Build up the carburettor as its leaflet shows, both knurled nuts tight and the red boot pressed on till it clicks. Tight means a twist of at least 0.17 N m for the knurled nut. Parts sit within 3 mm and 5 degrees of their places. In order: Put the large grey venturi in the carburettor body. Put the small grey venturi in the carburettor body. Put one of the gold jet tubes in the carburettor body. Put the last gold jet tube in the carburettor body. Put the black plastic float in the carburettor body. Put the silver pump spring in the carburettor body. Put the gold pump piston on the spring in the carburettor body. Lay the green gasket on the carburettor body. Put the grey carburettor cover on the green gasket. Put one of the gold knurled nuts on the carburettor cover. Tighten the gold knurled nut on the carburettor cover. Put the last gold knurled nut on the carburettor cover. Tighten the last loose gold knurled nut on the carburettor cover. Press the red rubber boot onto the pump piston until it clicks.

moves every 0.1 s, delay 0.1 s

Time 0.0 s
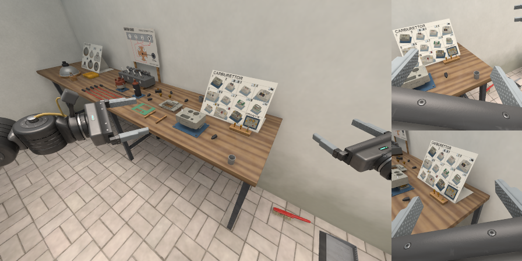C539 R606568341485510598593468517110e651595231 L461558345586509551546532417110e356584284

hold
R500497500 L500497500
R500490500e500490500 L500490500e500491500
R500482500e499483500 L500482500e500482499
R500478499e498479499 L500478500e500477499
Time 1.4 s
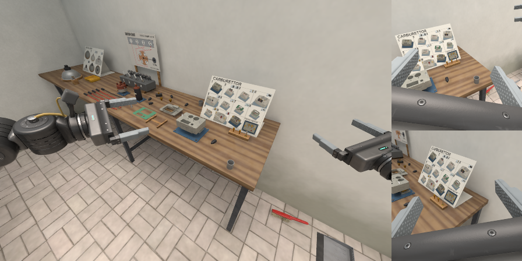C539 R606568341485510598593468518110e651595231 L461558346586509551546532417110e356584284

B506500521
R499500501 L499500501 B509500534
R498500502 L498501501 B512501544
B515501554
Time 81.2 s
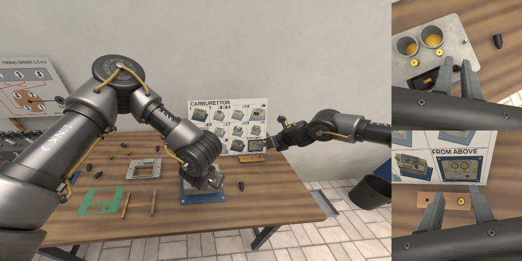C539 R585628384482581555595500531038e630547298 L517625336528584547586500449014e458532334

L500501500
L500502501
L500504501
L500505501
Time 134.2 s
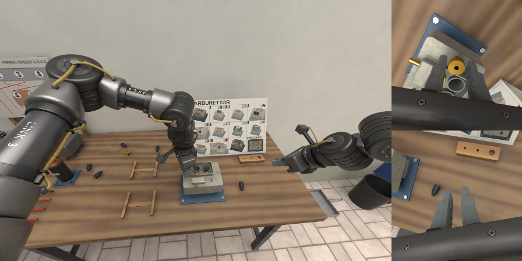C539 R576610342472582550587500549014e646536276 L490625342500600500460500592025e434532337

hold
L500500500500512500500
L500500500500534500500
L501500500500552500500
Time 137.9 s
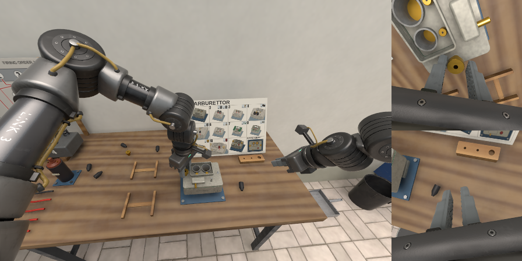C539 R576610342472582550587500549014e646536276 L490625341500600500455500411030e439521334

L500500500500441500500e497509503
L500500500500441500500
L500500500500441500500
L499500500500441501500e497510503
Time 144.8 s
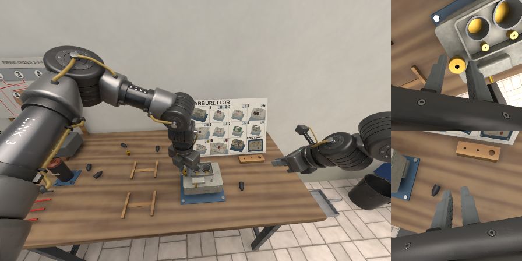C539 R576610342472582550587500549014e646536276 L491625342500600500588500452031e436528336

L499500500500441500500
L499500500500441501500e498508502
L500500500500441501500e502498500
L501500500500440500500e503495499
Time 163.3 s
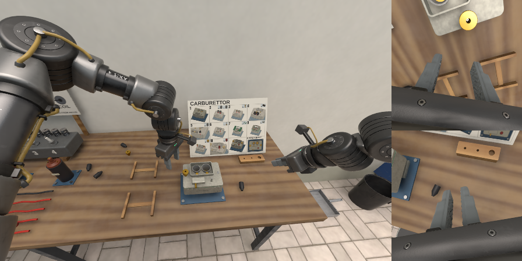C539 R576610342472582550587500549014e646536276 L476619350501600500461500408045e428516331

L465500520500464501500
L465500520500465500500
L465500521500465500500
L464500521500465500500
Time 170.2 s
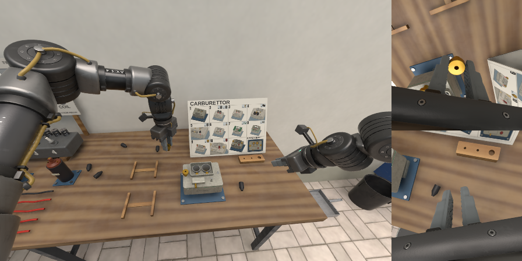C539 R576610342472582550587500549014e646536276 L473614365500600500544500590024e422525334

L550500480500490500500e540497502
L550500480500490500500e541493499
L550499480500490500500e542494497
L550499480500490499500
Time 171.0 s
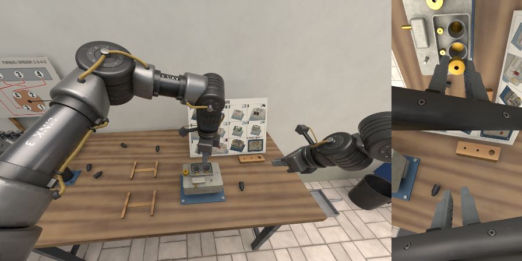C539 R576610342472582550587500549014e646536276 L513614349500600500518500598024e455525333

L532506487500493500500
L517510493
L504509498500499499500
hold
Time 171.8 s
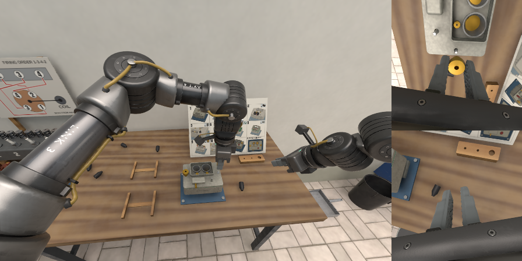C539 R576610342472582550587500549014e646536276 L525617345500600500510500599024e467529331

L499508500
L498512499
L498513499e500504501
L498511499e500504501
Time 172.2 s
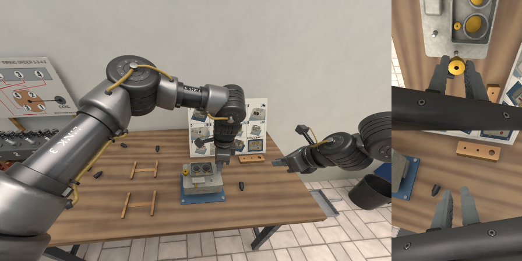C539 R576610342472582550587500549014e646536276 L524621344500600500510500599024e468531331

L499508499
L500506499
L500506500
L499505500
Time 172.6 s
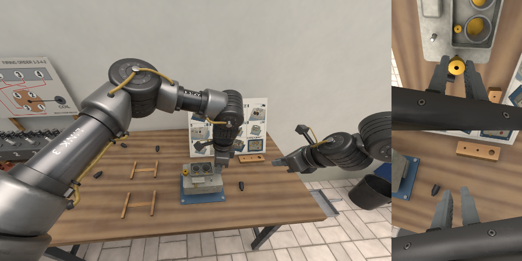C539 R576610342472582550587500549014e646536276 L524624344500600500510500599024e467533332

hold
L500500500
hold
hold
L500500500500522500500
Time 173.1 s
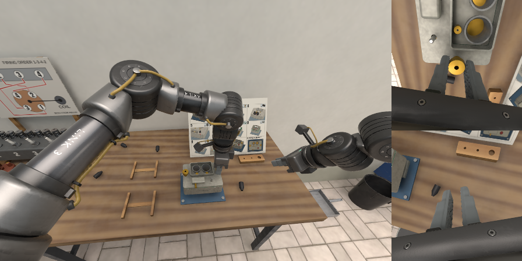C539 R576610342472582550587500549014e646536276 L524625344500600500510500599024e468534332

L500501500500544500500
L501501500500556500500
L501500500500558500500e507484493
L501500499500558500500
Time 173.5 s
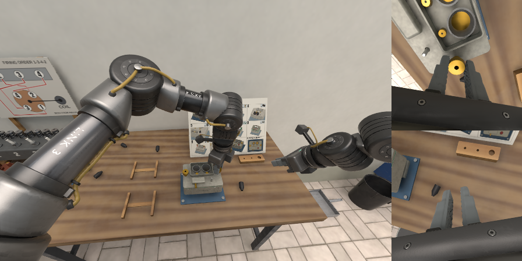C539 R576610342472582550587500549014e646536276 L524625345500600500563500577024e469531331

L501501499500557500500
L501501499500557500500
L501500499500558500500e504493496
L500500499500558500500e501497499
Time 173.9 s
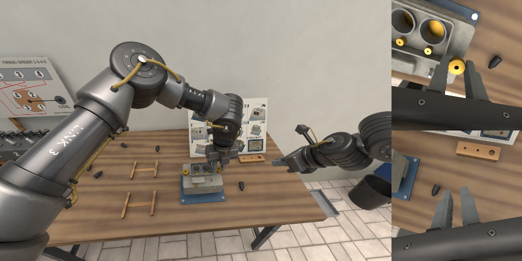C539 R576610342472582550587500549014e646536276 L524625345500600500600500508024e471525328

L500500498500557500500
L500500498500557500500e499499500
L500500498500558500500
L500500498499558500500e498502501
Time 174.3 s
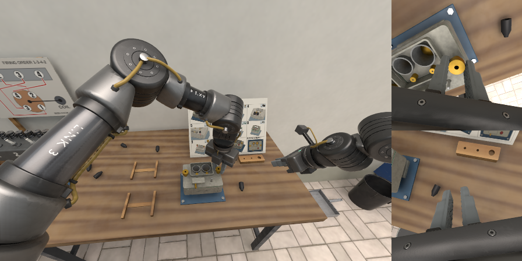C539 R576610342472582550587500549014e646536276 L524625344500600501575501434024e472524327

L500500498499558500500e497503502
L499500498499557500500e497503502
L499500498499557500500e499501501
L499500498500558500500e499501501
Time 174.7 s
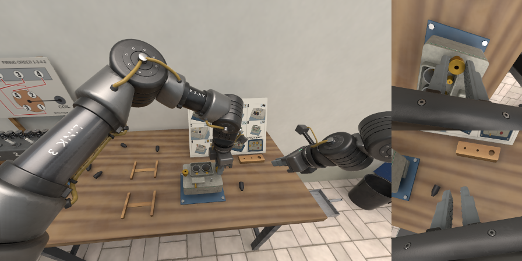C539 R576610342472582550587500549014e646536276 L524625344500600500505500400024e472524328

L499500498499557500500
L499500498499557500500e499499500
L498500498500554500500e499501501
L498500498500536500500
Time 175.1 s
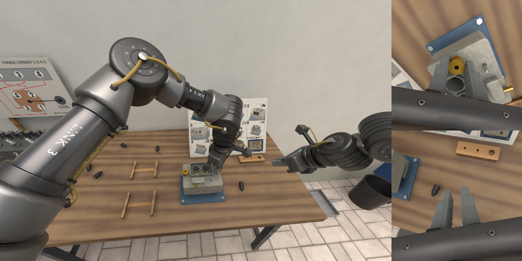C539 R576610342472582550587500549014e646536276 L524625344500600500432501427024e472523327

hold
hold
hold
L499500499499500500515
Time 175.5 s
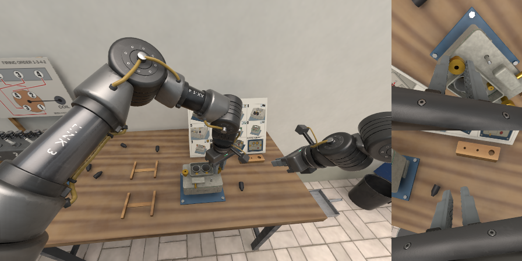C539 R576610342472582550587500549014e646536276 L524625344500600500417501444024e471523327

L499500499499500500507
hold
hold
L499500500
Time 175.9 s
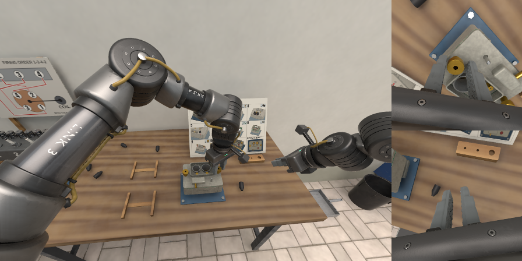C539 R576610342472582550587500549014e646536276 L524625344501600500417500444031e471524328

hold
L500500500500487500500
L500500500500466501500
L500500500500449501500
L500500500500442500500
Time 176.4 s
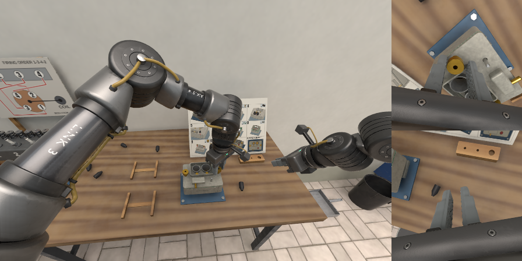C539 R576610342472582550587500549014e646536276 L524625344500600500430500428031e471525329

L500500500501440500500
L499500500500440500500
L499500500500441500500
L500500500500441500500
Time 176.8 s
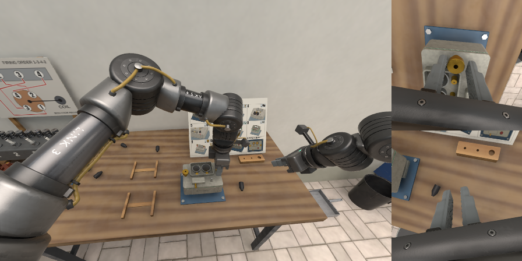C539 R576610342472582550587500549014e646536276 L524625344500600500505500400031e468531331

L500500500500442500500e501505501
L500499500500441500500
L500499499500442501500e501498499
L500500499500441500500e502498499
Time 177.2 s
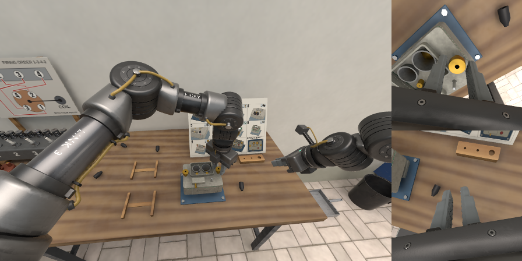C539 R576610342472582550587500549014e646536276 L524625344500600500576500435031e467535332

L500500500500441500500e502498499
L500500500500441500500e500500500
L499499500500441500500
L500499500500441500500e501500500
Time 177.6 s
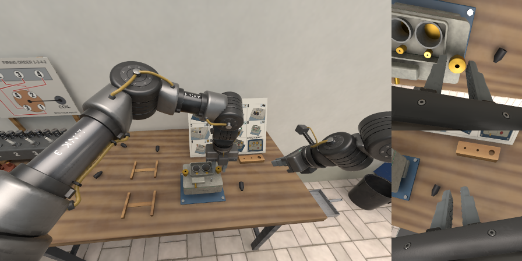C539 R576610342472582550587500549014e646536276 L524625344500600500599500511031e467534332

L500500500500441500500e500500500
L500500500500441501500e503496498
L500500500500440500500e501498499
L500499500500441500500e499499500
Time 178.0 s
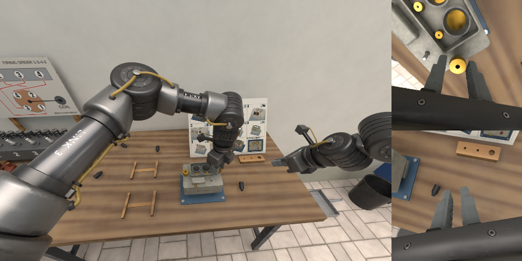C539 R576610342472582550587500549014e646536276 L524625344500600500559500581031e468535332

L500500500500442500500e498502501
L499500500500441500500e499503501
L499500500500453500500
L500500500500475500500
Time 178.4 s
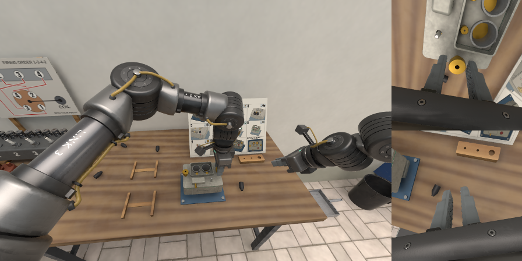C539 R576610342472582550587500549014e646536276 L524625344500600500481500598031e468535332

L500500500
hold
L500500500500501500470
hold
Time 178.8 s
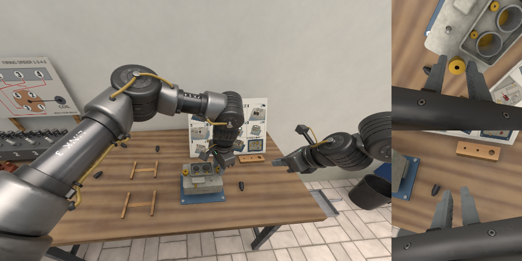C539 R576610342472582550587500549014e646536276 L524625344500600500460500592031e467536333

hold
L500500499500500500500
L500500499500512500500
L500500499500534500500e502489497
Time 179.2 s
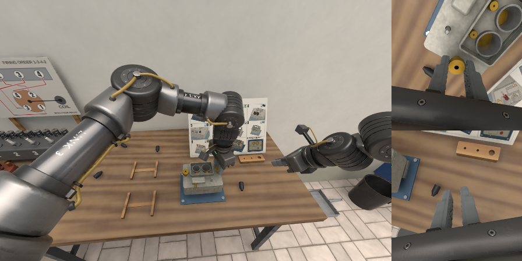C539 R576610342472582550587500549014e646536276 L524625344500600500461500592024e467536333

L500500499500551500500
L500500499500558500500
L500500499500559500500
L500500499500560500500e506483493
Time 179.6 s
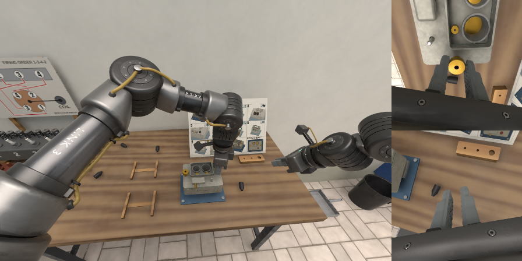C539 R576610342472582550587500549014e646536276 L524625344500600500529500596024e468532331

L500500499500559500500
L500500499500560500500
L500500498500559500500
L500500498500559500500e504493496
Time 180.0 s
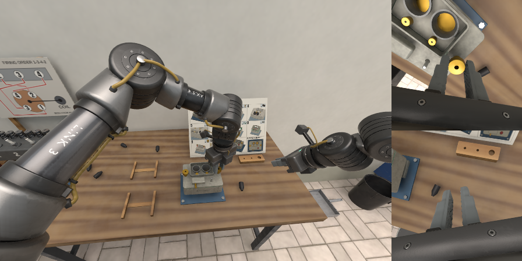C539 R576610342472582550587500549014e646536276 L524625344500600500590500544024e470526329

L500500498500559500500e501501500
L499500498500560500500e500502501
L499500498500559500500e500500500
L499500498500559500500e500500500
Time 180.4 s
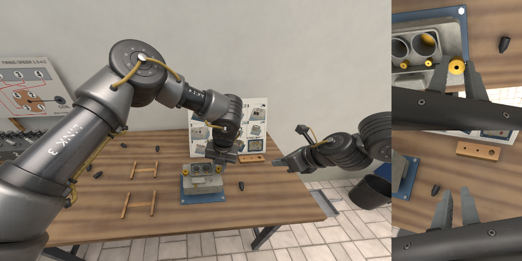C539 R576610342472582550587500549014e646536276 L524625344500600500593500464024e471524328

L499500498500559500500e500500500
L499500498500559500500e501500500
L499500498500559500500e500500500
L499500499500559500500e499502501
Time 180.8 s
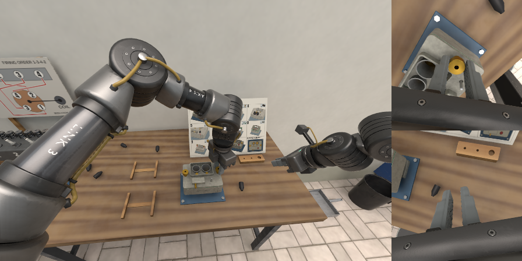C539 R576610342472582550587500549014e646536276 L524625344500600500537500407024e471524328

L499500499500559500500e500500500
L499500499500559500500e500502501
L499500499500559500500e500502501
L499500499500559500500e500500500
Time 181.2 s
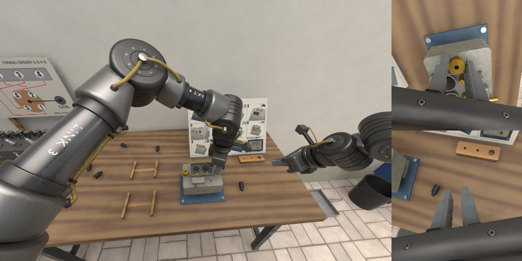C539 R576610342472582550587500549014e646536276 L524625344500600500457500410024e471524328

L499500499500547500500
L499500499500526500500
hold
hold
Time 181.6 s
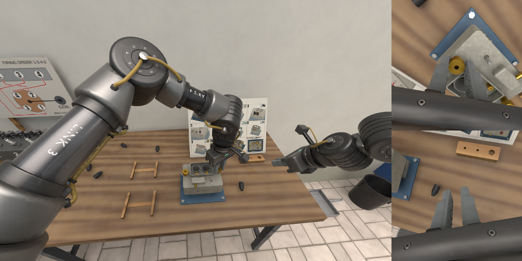C539 R576610342472582550587500549014e646536276 L524625344500600500417500444024e472523327

hold
L499500500500499500514
L499500500500499500506
hold
hold
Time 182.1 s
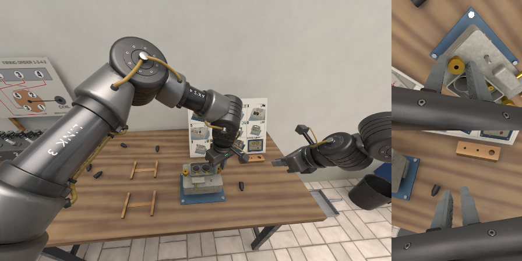C539 R576610342472582550587500549014e646536276 L524625344500600500417500444030e472523327

L500499500500488500500
L500499500500466500500
L500500500500448500500
L500500500500441500500
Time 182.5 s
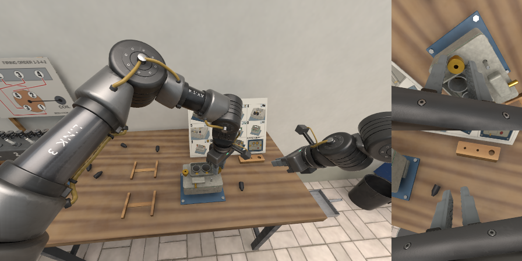C539 R576610342472582550587500549014e646536276 L524625344500600500437500422030e471524328

L500500500500441500500
L500500500500442500500
L500500499500441500500
L499500499500441501500
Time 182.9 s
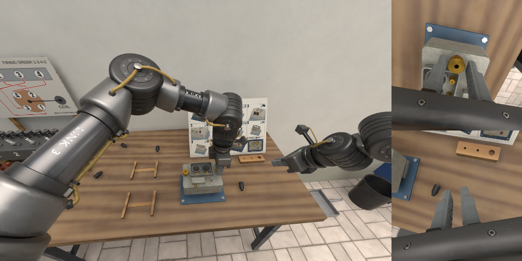C539 R576610342472582550587500549014e646536276 L524625344500600500514500401030e468531331

L499500500500440501500e498510503
L500500500500441500500e500504501
L500500500501441500500e502498499
L500500500500441500500
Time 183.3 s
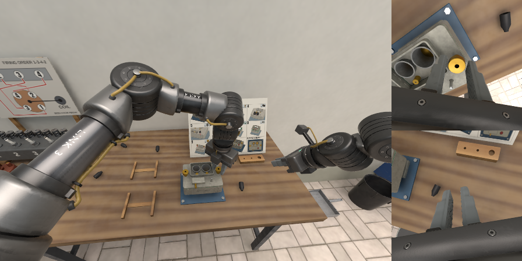C539 R576610342472582550587500549014e646536276 L524625344500600500583500444030e467535332

L500500500500442500500e500501500
L500500500500441500500e500501500
L500500500500441501500e501498499
L500500499500441500500e500499500
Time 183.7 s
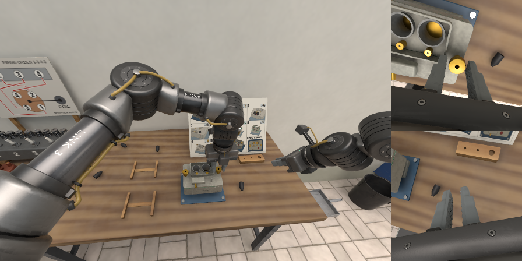C539 R576610342472582550587500549014e646536276 L524625344500600500598500522030e468535332

L499500499500441500500e499498500
L499500500500441500500e500500500
L500500500500441500500e500501500
L500500500500441500500e500500500
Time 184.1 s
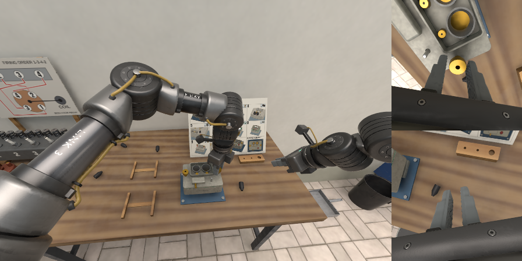C539 R576610342472582550587500549014e646536276 L524625344500600500551500586030e467535332

L500500500500441500500e500500500
L500500500500441500500e501497499
L500499500500453500500
L500499499500475500500
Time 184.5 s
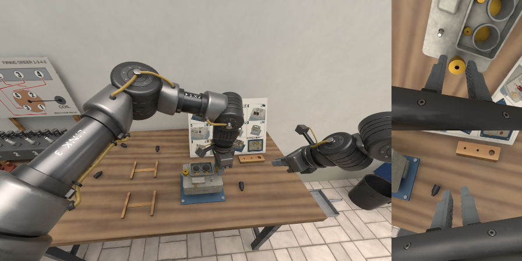C539 R576610342472582550587500549014e646536276 L524625344500600500472500596030e468535332

hold
hold
L499500500500500500470
hold
hold
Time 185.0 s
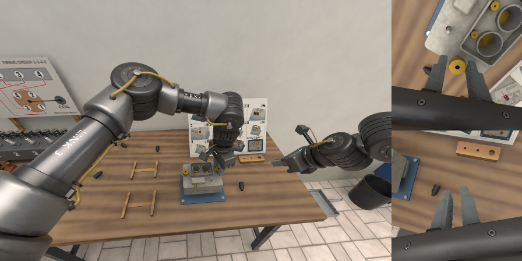C539 R576610342472582550587500549014e646536276 L524625344500600500460500592030e467535332

L500500500
hold
hold
L500500499500513500500
L500500499500535500500
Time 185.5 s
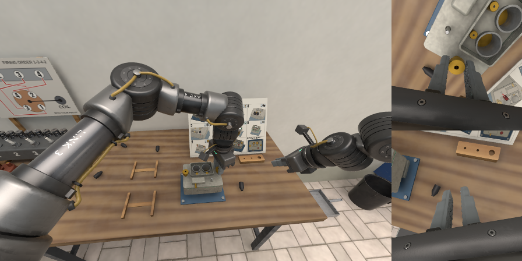C539 R576610342472582550587500549014e646536276 L524625344500600500460500592024e468535332

L500500499500551500500e505486495
L500500499500558500500
L500500499500559500500
L500500499500560500500
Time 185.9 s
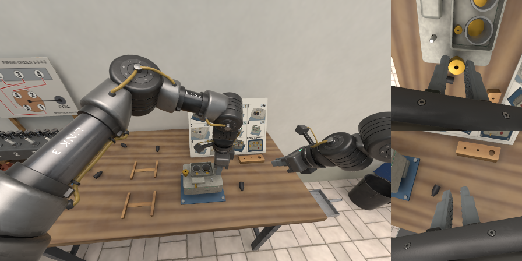C539 R576610342472582550587500549014e646536276 L524625344500600500518500598024e469530331

L500500499500560500500e509484492
L500500498500560501500
L500500498500560501500e505492495
L500500498500559500500e502499499
